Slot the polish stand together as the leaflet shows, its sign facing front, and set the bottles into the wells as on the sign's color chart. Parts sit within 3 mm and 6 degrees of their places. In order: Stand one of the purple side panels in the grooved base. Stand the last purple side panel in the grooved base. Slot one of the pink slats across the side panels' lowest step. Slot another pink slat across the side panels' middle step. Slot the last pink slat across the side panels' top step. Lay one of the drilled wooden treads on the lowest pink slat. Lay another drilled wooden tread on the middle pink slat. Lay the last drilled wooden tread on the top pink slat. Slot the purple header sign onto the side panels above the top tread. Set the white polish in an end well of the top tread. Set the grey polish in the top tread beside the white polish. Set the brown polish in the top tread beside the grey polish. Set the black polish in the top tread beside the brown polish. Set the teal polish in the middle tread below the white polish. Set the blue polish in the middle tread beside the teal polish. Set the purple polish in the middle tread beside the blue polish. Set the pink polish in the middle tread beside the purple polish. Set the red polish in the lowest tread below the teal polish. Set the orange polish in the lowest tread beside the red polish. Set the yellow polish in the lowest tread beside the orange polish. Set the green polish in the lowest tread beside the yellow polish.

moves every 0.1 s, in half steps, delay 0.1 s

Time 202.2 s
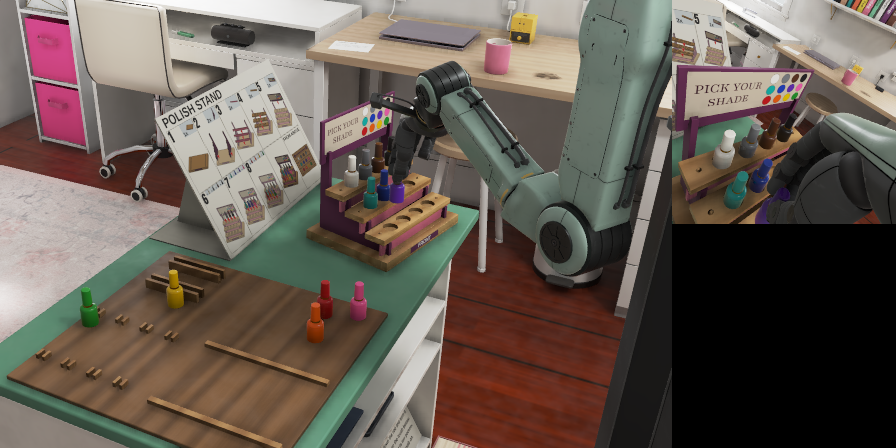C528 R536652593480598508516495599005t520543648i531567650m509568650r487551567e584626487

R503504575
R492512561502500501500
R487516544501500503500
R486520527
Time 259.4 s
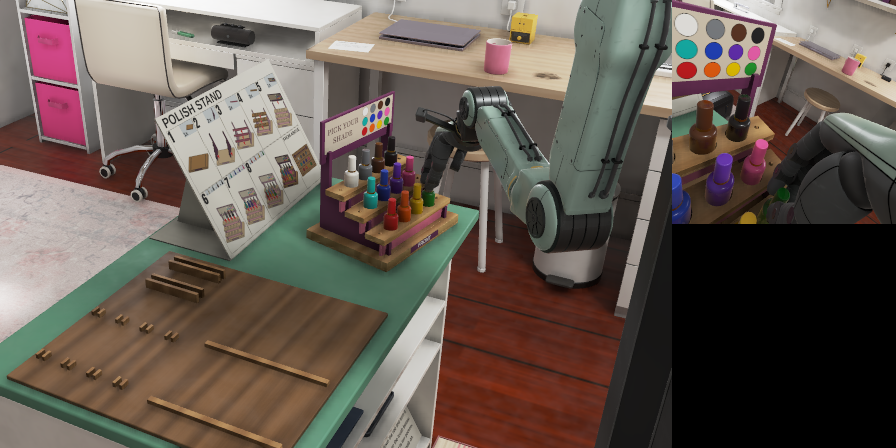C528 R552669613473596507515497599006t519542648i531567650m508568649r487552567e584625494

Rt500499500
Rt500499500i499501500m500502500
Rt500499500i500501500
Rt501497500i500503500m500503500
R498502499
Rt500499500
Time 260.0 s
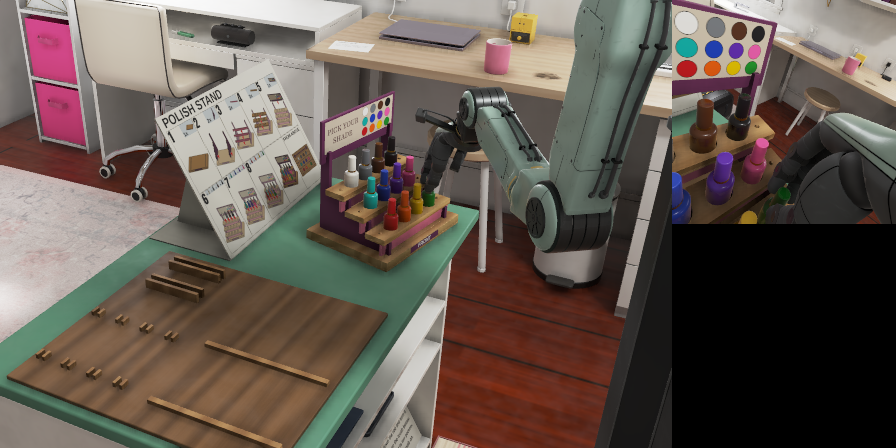C528 R552669613473596507515497599011t519539648i531569650m508570649r487552567e584625494

Rt500501500i500502500m500501500r500498504
R500494500t500499500i500504500m500503500r500497507
R500480500t500499500r500497508
R502466501r500499507
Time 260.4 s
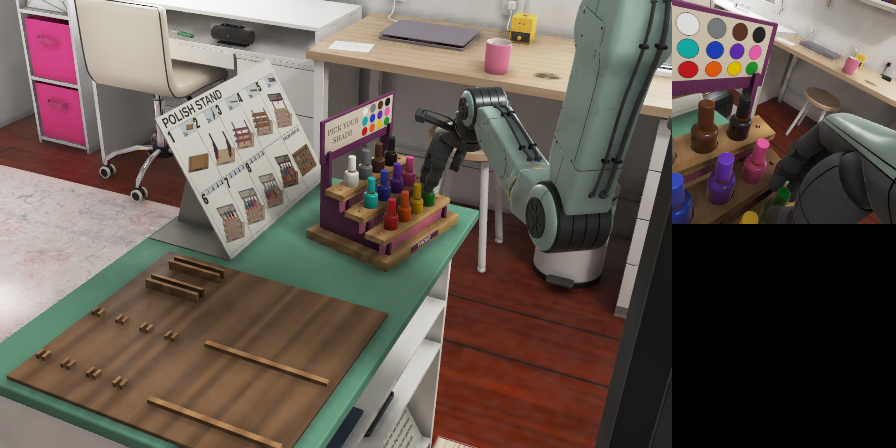C528 R552669613473596507515497599015t520538648i531573650m508573649r487550571e584625494

R504456501r500500505
R509450505t500496501i500504500m500504501r500500504
R519446513t500493501i500507500m500507501
R529440521t500490500i500510500m500510500
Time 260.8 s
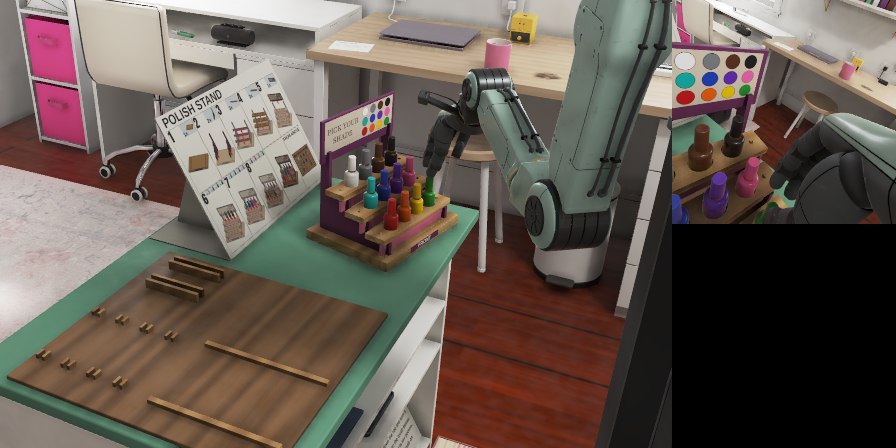C528 R553659613473596508516497599020t520537648i531576650m508576650r487548578e584625495

R536436525t500489500i500511500m500511500
R536438525t500489500i500511500m500511500
R533448520t500489500i500510500m500511500
R526460517
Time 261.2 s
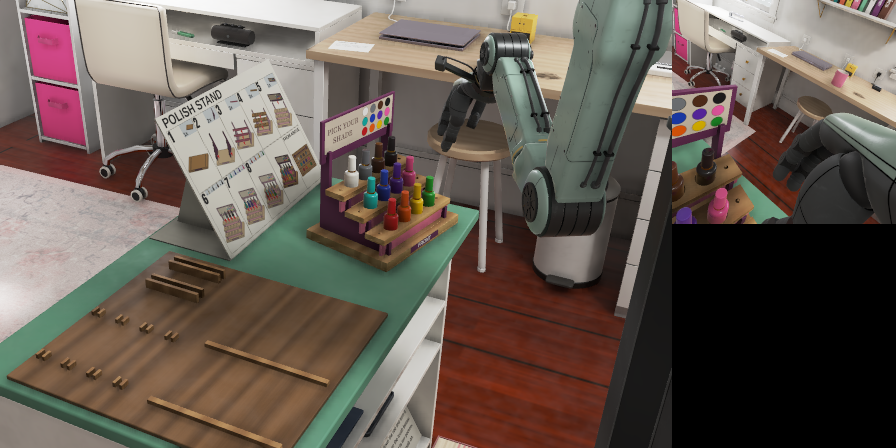C528 R560645618473596508515497599046t519524649i531589650m508589650r487548579e584624503

R523472514
R516484510
hold
hold
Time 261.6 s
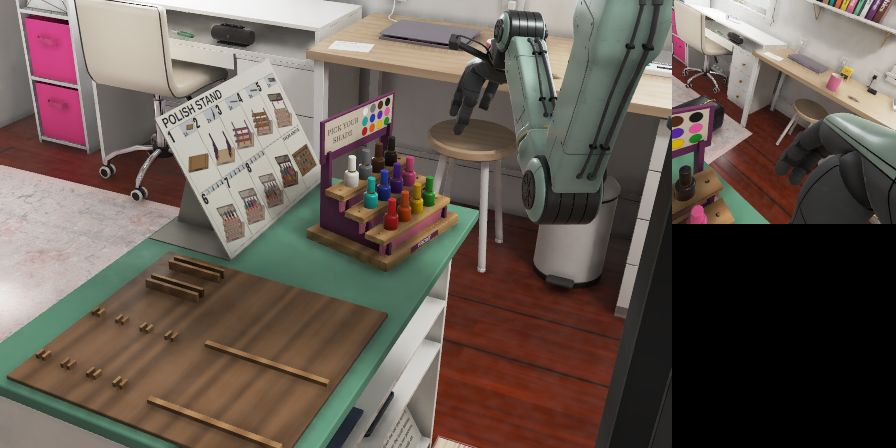C528 R565638621473596507515497599059t519517649i531595650m508596650r487548579e585622509

hold
hold
hold
hold
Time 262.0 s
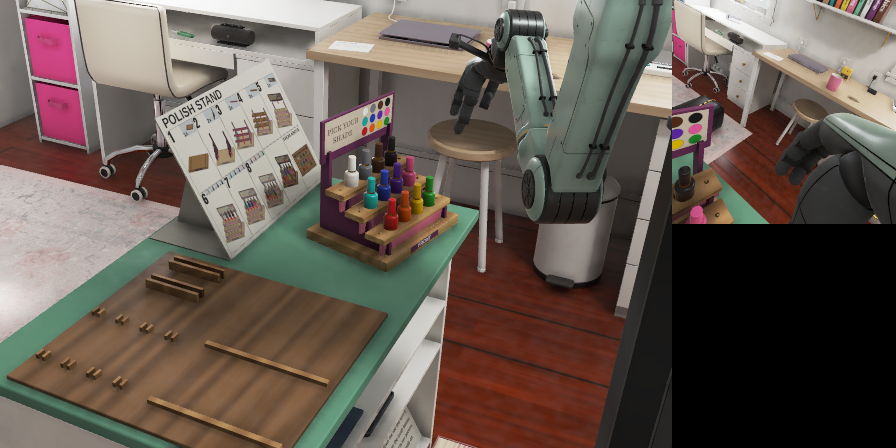C528 R565638621473596507515497599060t519517649i531595650m508596650r487548579e585622509

hold
hold
hold
hold
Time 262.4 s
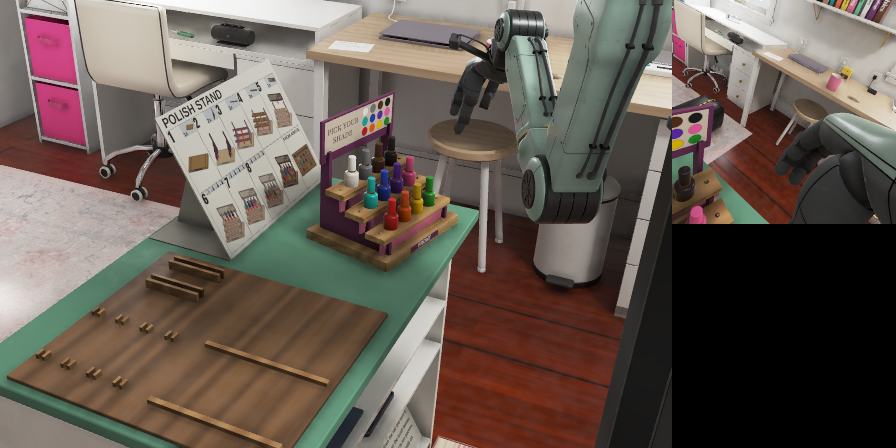C528 R565638621473596507515497599060t519517649i531595650m508596650r487548579e585622509

done
